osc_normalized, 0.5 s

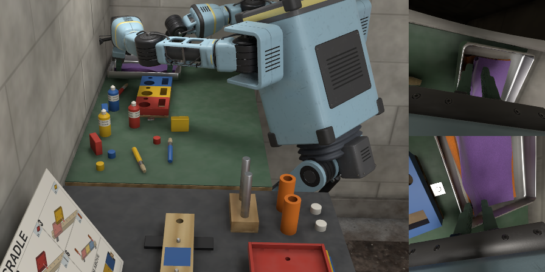R 589 102 50, 34 -15 -93, 66 -67 35, 18. L 732 249 49, 34 -15 -93, 65 -67 34, 18. Base. Camera -917 1421 898, 61 -62 -50, -70 -71 3

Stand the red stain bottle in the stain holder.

[-0.049, 0.021, 0.301, 0.000, 0.000, 0.000, 0.01, -0.046, 0.026, 0.301, 0.000, 0.000, 0.000, 0.02, 0.000, 0.000, 0.000]
